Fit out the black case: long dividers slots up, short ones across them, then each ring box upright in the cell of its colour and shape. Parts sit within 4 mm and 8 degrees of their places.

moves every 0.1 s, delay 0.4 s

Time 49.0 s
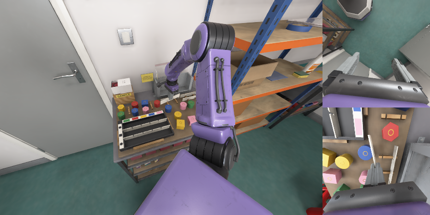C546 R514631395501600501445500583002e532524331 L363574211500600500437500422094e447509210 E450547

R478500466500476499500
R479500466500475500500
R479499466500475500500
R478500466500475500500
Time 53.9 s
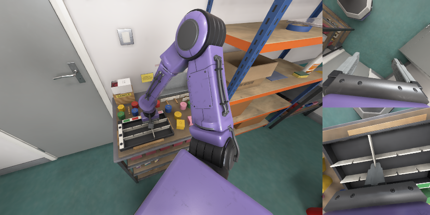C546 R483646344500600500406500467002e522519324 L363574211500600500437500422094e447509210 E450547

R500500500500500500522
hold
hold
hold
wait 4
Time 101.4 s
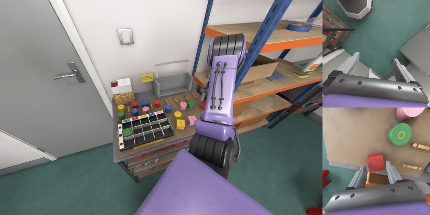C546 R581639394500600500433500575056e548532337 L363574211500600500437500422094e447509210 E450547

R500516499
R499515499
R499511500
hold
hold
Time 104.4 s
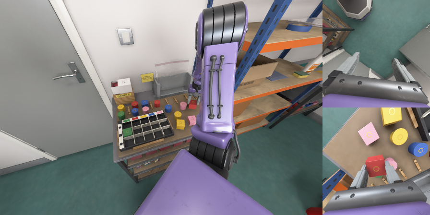C546 R550628379500600500401500511049e529516321 L363574211500600500437500422094e446509210 E450547

R461499482500475500500
R461500482500475500500
R462500482500475500500
R462500482500475500500
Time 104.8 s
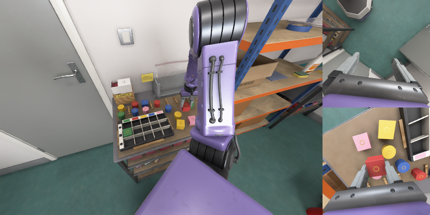C546 R539627374500600500401500487049e526513315 L363574211500600500437500422094e447509210 E450547

R462499482500475500500
R462500482499475500500
R462500482499474501500
R462500482499474501500
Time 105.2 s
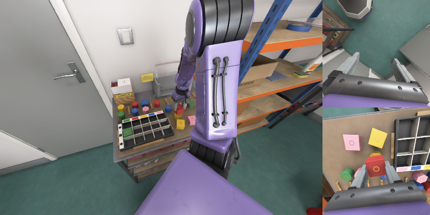C546 R525627367500600500410500457049e523511310 L363574211500600500437500422094e447509210 E450547

R462500482500475501500
R462499482500475500500
R461499481500475500500
R461500481500475500500
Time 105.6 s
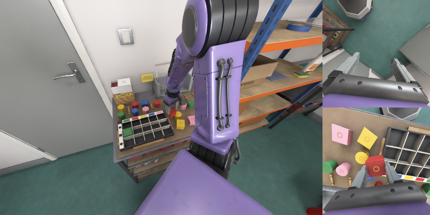C546 R513627362501600500426500433049e521510307 L363574211500600500437500422094e447509210 E450547

R461500482500475501500
R462500482500475501500
R462500482500475501500
R462500482500475500500
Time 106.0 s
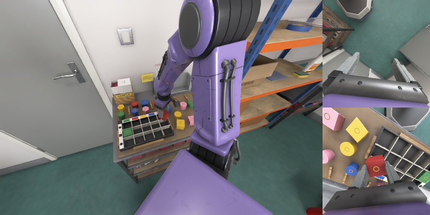C546 R502627356500600500444500417049e520509304 L363574211500600500437500422094e447509210 E450547

R461500482500475500500
R461499482499475500500
R461500482499475500500
R462501482499475501500
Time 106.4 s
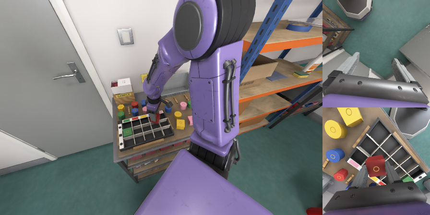C546 R488627350500600500473500404049e518509303 L363574211500600500437500422094e447509210 E450547

R463502482500475501500
R467505484500478501500
R473508487500481500500
R482510492500487500500
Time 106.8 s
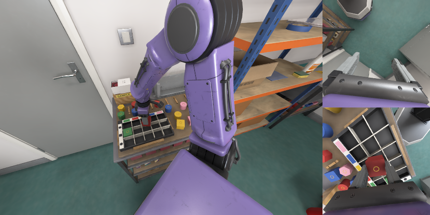C546 R476627344501600500501500400049e514510303 L363574211500600500437500422094e447509210 E450547

R491510496
hold
hold
R501501500
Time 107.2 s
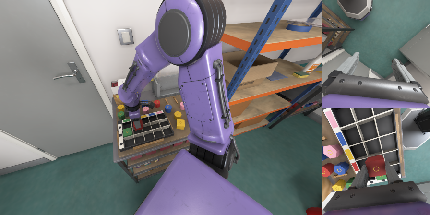C546 R465629338500600500527500404049e510512304 L363574211500600500437500422094e447509210 E450547

hold
hold
hold
R502504500
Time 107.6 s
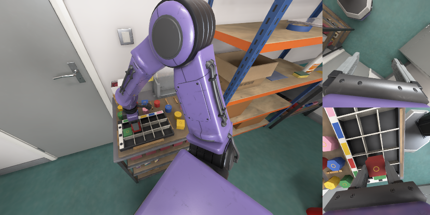C546 R463631337500600500533500405049e508513305 L363574211500600500437500422094e447509210 E450547

R503508500
R503513500
R501517500
R500519500
R500520500
R500519500
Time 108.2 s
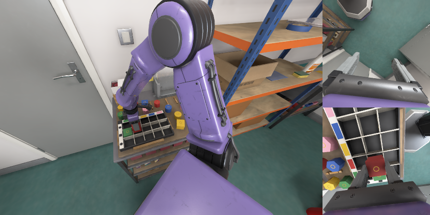C546 R463632337500600500533500405049e508514306 L363574211500600500437500422094e447509210 E450547

R500517500
R500512500
hold
hold
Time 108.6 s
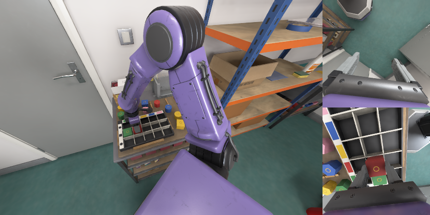C546 R463638337501600500533500405049e505516308 L363574211500600500437500422094e447509210 E450547

hold
R500500500500500500510
R500500500500500500507
hold
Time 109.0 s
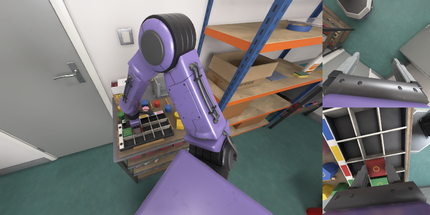C546 R464643337501600500533500405049e502519310 L363574211500600500437500422094e447509210 E450547

hold
R501498500
R502489500500501500500
R506480501500502500500
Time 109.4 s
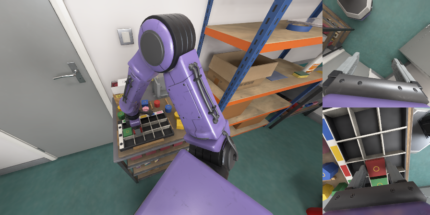C546 R463643337500600500533500405059e502519310 L363574211500600500437500422094e447509210 E450547

R518477504500504500500
R534480506500507500500
R549487509500509500500
R559494511500511500500
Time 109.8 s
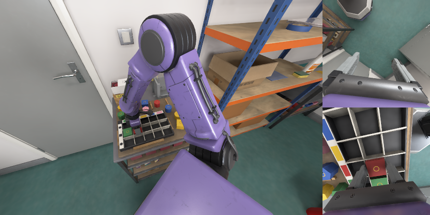C546 R464642337500600500532500405056e503518310 L363574211500600500437500422094e447509210 E450547

R564498512500511500500
R565500512500512500500
R566500512500512500500
R566500512500512499500
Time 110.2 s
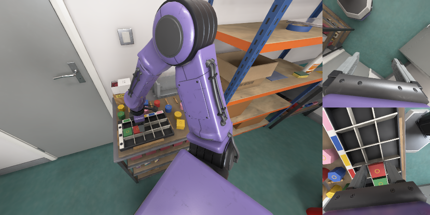C546 R470636339500600500528500404056e511513308 L363574211500600500437500422094e447509210 E450547

R566500512500511499500
R566501512500511499500e524496497
R566501512500512499500e514497496
R564502512500512499500e506498497
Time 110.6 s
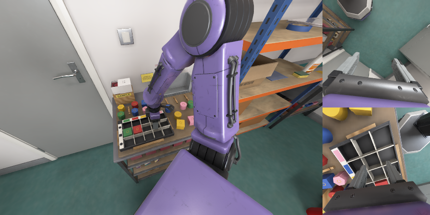C546 R493635343499600500514500401056e523510308 L363574211500600500437500422094e447509210 E450547

R555505511500510499500e501501502
R544508508500508499500e499503508
R528510505
R514509503
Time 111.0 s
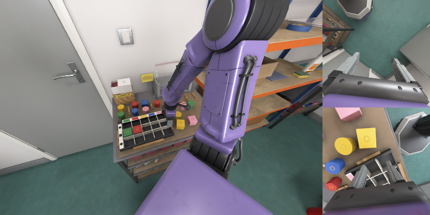C546 R511635347499600500503500400056e532509307 L363574211500600500437500422094e446509210 E450547

R505506502501501499500
hold
hold
hold
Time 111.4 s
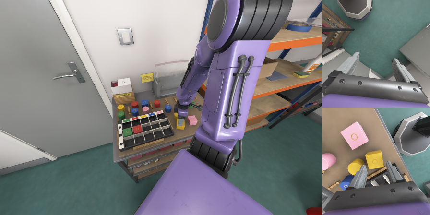C546 R529637350499600499491499400056e533509309 L363574211500600500437500422094e446509210 E450547

hold
R500504500
R500509499
R500514499
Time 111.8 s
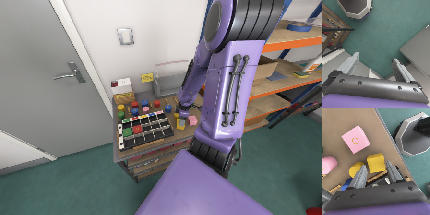C546 R530639351500600500490500400056e533510311 L363574211500600500437500422094e447509210 E450547

R500516499
R500512500
hold
hold
hold
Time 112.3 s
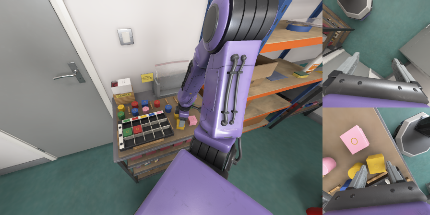C546 R530641350500600500490500400056e533511313 L363574211500600500437500422094e447509210 E450547

R500500499500500500489
hold
hold
hold
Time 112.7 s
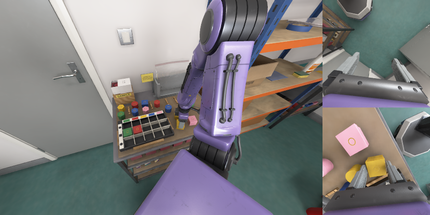C546 R530644350500600500490500400056e532513316 L363574211500600500437500422094e447509210 E450547

R500498500
R500487500500500500495
R499473500
R491461499500498500500e491483460
R481456497500495500500e477484453
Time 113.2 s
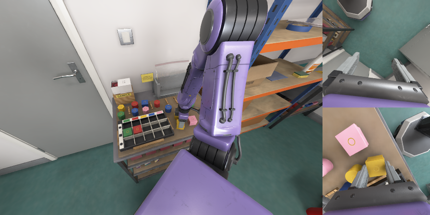C546 R530644350500600500490500400049e532513316 L363574211500600500437500422094e447509210 E450547

R463463494500491500500e461490456
R448475492500487500500e458496464
R437488490499485500500e462501476
R433495490499485501500e470503485
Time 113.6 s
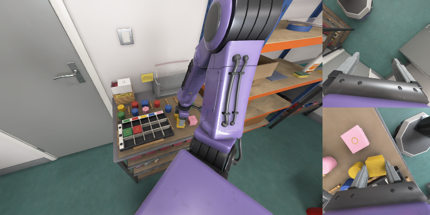C546 R529638350500600500491500400049e532509309 L363574211500600500437500422094e446509210 E450547

R431499490499485501500
R431500490499485501500
R431501489500485501500
R432502489500485501500
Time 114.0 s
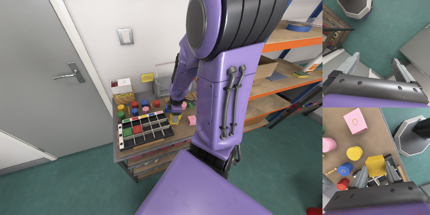C546 R518628349501600501500501400049e520507296 L363574211500600500437500422094e447509210 E450547

R441506490500487501500
R454509492499489501500
R471511495499493501500
R485511498
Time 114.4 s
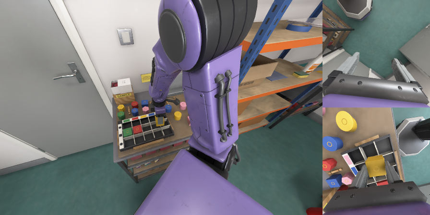C546 R494627345501600500519500402049e511509293 L363574211500600500437500422094e447509210 E450547

hold
hold
R500501500
hold
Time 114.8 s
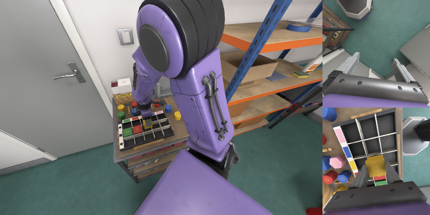C546 R478630342501600500531500405049e505512294 L363574211500600500437500422094e447509210 E450547

hold
R501505501
R501510501
R501518501
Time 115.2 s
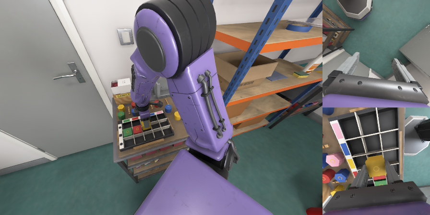C546 R476631342500600500533500405049e504512295 L363574211500600500437500422094e447509210 E450547

R500523501
R500527500501500500500
R500525500
R500518500
hold
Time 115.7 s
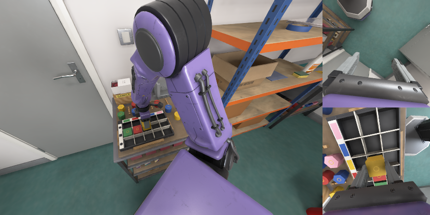C546 R477634342500600500533500405049e503513297 L363574211500600500437500422094e447509210 E450547

hold
hold
R500500500500500500510
R500500500500500500507
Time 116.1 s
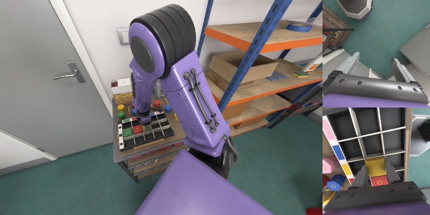C546 R477641342500600500532500405049e500517302 L363574211500600500437500422094e447509210 E450547

hold
hold
R500498500
R500490501500503500500
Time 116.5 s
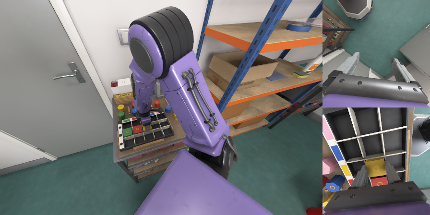C546 R477643342500600500532500405058e499517303 L363574211500600500437500422094e447509210 E450547

R500482503500506500500
R499478510500513500500
R498480517500519500500
R496487524499524500500
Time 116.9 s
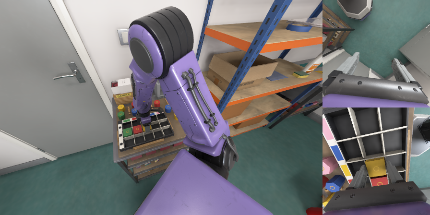C546 R477643342500600500532500405056e499517303 L363574211500600500437500422094e447509210 E450547

R496493527499525500500
R495497529500526500500
R495499529500526500500
R495500529500526500500
